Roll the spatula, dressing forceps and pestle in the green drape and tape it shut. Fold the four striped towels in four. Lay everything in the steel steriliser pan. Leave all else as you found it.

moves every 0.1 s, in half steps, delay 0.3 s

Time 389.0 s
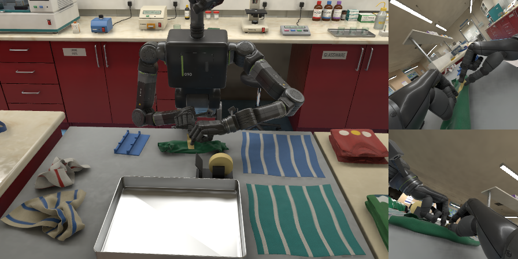C530 R498667529508534406480408465000t514541625i517553626m506545563r490543556l478542551e437699625 L502671517443582492581558511000t521456580i517452625m506456574r490460566l478461559e605653573

L499504502
L498504503
L498504503
Li500499500
L499502502
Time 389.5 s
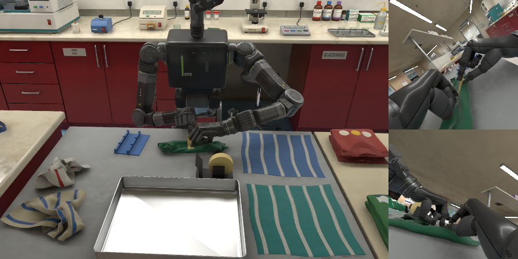C530 R498667529508534406480409465000t514541625i517553626m506545563r490543556l478542551e437699625 L501673517443582492581558510000t521456580i517453624m506456574r490460566l478461559e605654573

hold
Li500498501
Li500499500
Rt502513495i502487495m500500501r500500501l500500501 Li499498501
R499496502503500499500t501508497i501492497m500499505r500500503l501498503
Rt501498499i500502499m500501508r500498507l501497505 Li499497501
R499496502503500499500t501497500i500504500m500499509r500498508l501498507 Li500498500
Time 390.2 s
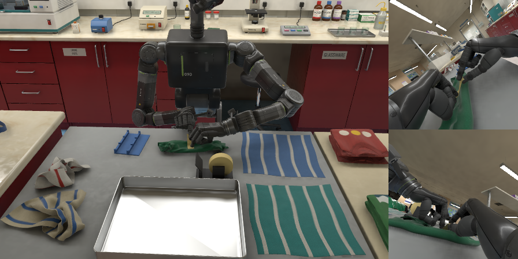C530 R498667529508534406480409465000t514541625i517553626m506545563r490543556l478542551e437699625 L501673517443582492581558510000t521456580i518452624m506456574r490460566l478461559e605655573

R499496502503500499500t501495500i499505500m500499507 Li500499500
R499496502504500500500r500499503
R499498502504500500500t501494499i499505500l500500501 Li500501500
R499498502504500500500l500500501 Li500502500
R500496504 Li500503499
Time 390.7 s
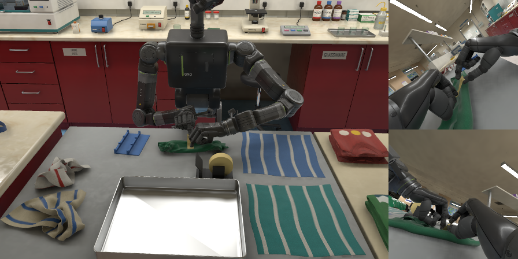C530 R498667528508536407480409463000t515537625i516556626m506543573r490541565l479539558e437699625 L501673517443582492581558510000t521456580i517450625m506456574r490460566l478461559e605655573

R499496506503500499500t500499500
R499496509503500499500t500499501i500501500
R499496509505500499500i500501500 Li500499500
R500496512507500500500i500502500
R499494513507500500500t500501500i500501500
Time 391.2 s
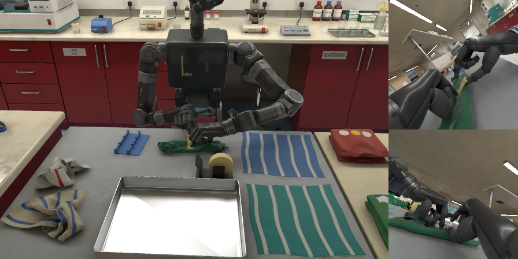C530 R498667529508539408480411460006t515531624i515561626m507543575r490540566l479539560e438700625 L501673517443582492581558510000t521456580i517453624m506456574r490460566l478461559e605655573

R500494516507500500500t500500499i500502500 Li499500500
R499496518509500501500t500501499i499500500e503502502
R500496516509500501500t500499500i499502500 Li499498501
R499496513507500500500 Li500499500
R498494511505500499500
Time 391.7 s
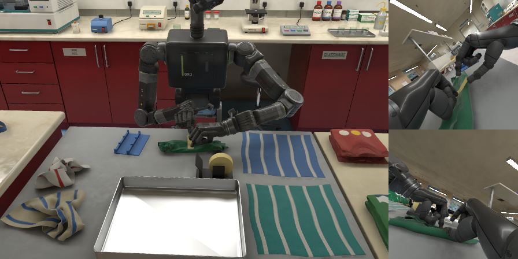C530 R498667531508544411480413455007t515530625i516562625m507543575r490540566l479539560e440700627 L501673517443582492581558510000t521456580i517453624m506456574r490460566l478461559e605655573

R498496508i500501500
R499496506503500499500 Li500503499
Li500504499
R499498502
Li500502499
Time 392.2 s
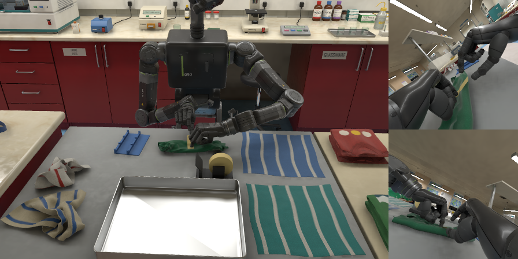C530 R498666534509549413480416450009t515529625i515564625m507543575r490540566l479539560e441701628 L501673517443582492581558510000t521456580i517451625m506456574r490460566l478461559e605655573

hold
hold
R497494501502500501500 Li500499500
R498492499503500502500
R499490497507498504500
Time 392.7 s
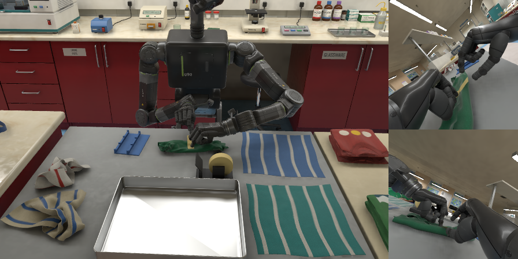C530 R498666535509550414479416449009t515529625i515564625m507543575r490540566l479539560e441701628 L501673517443582492581558510000t521456580i517453624m506456574r490460566l478461559e605655573

R499488497510498506500
R498486496512496507500
R499486495514496508500
R499486495515496506500e505492464
R500488496517496507500e500490456 Li499498501
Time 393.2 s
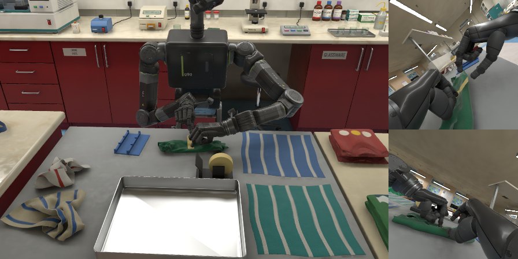C530 R498665534508554416482418445009t515529625i515564625m507543575r490540566l479539560e442700626 L501673517443582492581558510000t521456580i518453624m506456574r490460566l478461559e605655573

R500488496517494507500e496488451
R499490495516494509500e497488452
R499492495516496509500e497486452
R499492495516496509500e499484453
R499492495517496507500e498482455
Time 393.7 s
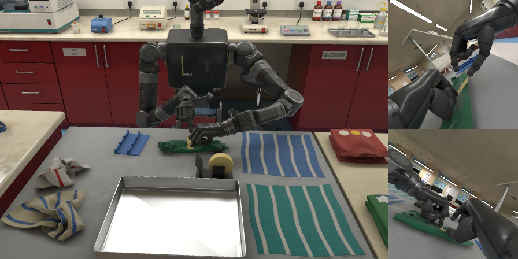C530 R499663533507565424489425435009t515529625i515564625m507543575r490540566l479539560e443699617 L501673517443582492581558510000t521456580i517452624m506456574r490460566l478461559e605655573

R499494495517496507500t500501500i500499500e498482455
R500494496517496507500e498480455
R501496494516494509500e498480455
R500496493517496507500e497478457
R499498495517496507500t500501500
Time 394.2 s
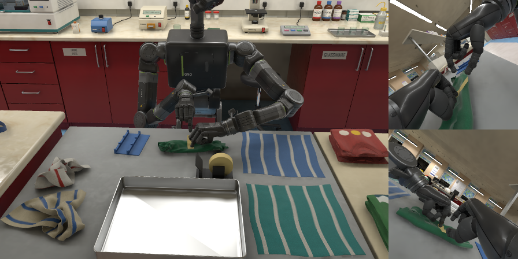C530 R498662531505575434497434425009t515529625i515564625m507543575r490540566l479539560e442695606 L501673517443582492581558510000t521456580i517452625m506456574r490460566l478461559e605655573

R500504493516498505500e504484472
R500512493517498503500t500502500i500498500
R498522492519500499500t500501500i500499500
R499526495517500498500
R499528497513500501500
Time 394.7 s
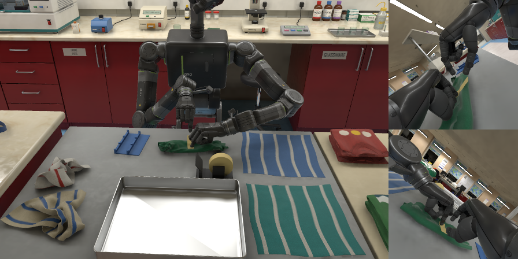C530 R499662530502583445504445417007t515531625i515563625m507543575r490540566l479539560e443690596 L501673517443582492581558510000t521456580i517452625m506456574r490460566l478461559e605655573

R500524500
R499520502503500499500
R497516501
R497508501
hold
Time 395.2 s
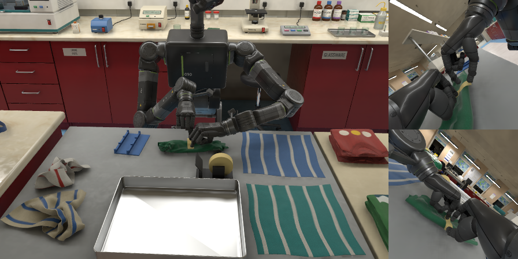C530 R499669529502590456504456411006t515532625i515562626m507543575r490540566l479539560e444690596 L501673517443582492581558510000t521456580i517452625m506456574r490460566l478461559e605655573

hold
Li500500499
R499500502
hold
R499502502 Li499498500
R499502502
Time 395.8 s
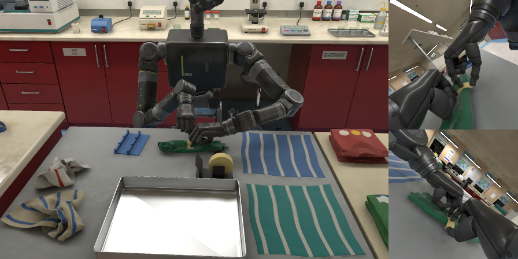C530 R499671529502590456504456410006t515532625i515562626m507543575r490540566l479539560e443691598 L501673517443582492581558510000t521456580i517452624m506456574r490460566l478461559e605655573

R499502502
R497502501
R497502501
R499502502t500501500i500499500 Li499497500
R499502502i500498500 Li499497501
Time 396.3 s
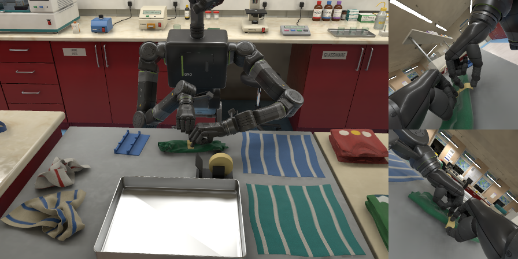C530 R499672529502590456504456410006t515532625i515562626m507543575r490540566l479539560e443691598 L501673517443582492581558510000t521456580i517453624m506456574r490460566l478461559e605655573

Ri500499500 Li499496501
Rt500503499i500497499
R498502499502500501500t500507498i501493498m500500498r500500499l500500499
Rt500508498i501492498m500500497r500500497l501500497 Li499496501
Rm500500497 Li499495501
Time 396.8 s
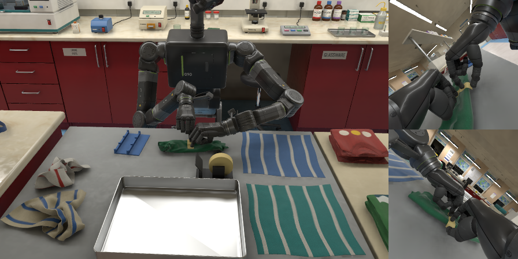C530 R499672529502590456504456410005t515533625i515562626m507543575r490540566l479539560e443691599 L501673517443582492581558510000t521456580i517452625m506456574r490460566l478461559e605655573

Rm500500497r500500497l501500497 Li499497501
R499502502m500500497r500500497 Li500499500
Rm500500497l500500498
Ri501494498m500500497r500500497l500500498
R499500502t500503499m500500497r500501498l500501498 Li500501500
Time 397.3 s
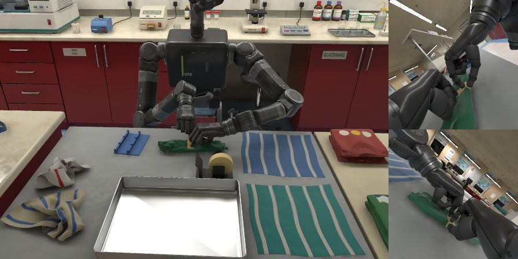C530 R499672528502590456504456410000t515539623i516559625m507543571r490540563l479539556e443691598 L501673517443582492581558511000t521456580i517451625m506456574r490460566l478461559e605655573

Rm500500497
Ri501495499r500501499l500501499 Li500502499
Rm500501498r499501499l500501499 Li500502499
R499502502
Rr500501499 Li500502499
